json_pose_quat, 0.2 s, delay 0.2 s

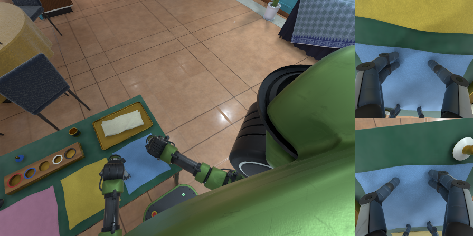R 396 -89 18, -1 0 -100, -100 1 1, 59, tips 0 -39 146, 12 37 147, -12 38 146. L 399 111 17, -1 0 -100, 100 -1 -1, 59, tips 0 38 145, 12 -38 146, -12 -38 147. Base. Head -32 60. Camera 87 -35 902, 42 -27 -87, -53 -85 0
{"right": {"position": [0.396, -0.089, 0.018], "rotation": [0.005, 0.703, -0.712, -0.004], "gripper": 0.059, "thumb": [0.000, -0.039, 0.146], "index": [0.012, 0.037, 0.147], "middle": [-0.012, 0.038, 0.146]}, "left": {"position": [0.399, 0.111, 0.017], "rotation": [0.005, -0.712, -0.702, 0.005], "gripper": 0.059, "thumb": [0.000, 0.038, 0.145], "index": [0.012, -0.038, 0.146], "middle": [-0.012, -0.038, 0.147]}, "base": [0.000, 0.000, 0.000], "head": [-0.559, 1.047]}

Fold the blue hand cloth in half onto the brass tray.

{"right": {"position": [0.396, -0.089, 0.014], "gripper": 0.061, "index": [0.012, 0.038, 0.147]}, "left": {"position": [0.398, 0.111, 0.014], "rotation": [0.007, -0.712, -0.702, 0.007], "gripper": 0.063, "thumb": [0.000, 0.041, 0.146], "index": [0.012, -0.037, 0.147]}, "head": [-0.557, 1.047]}
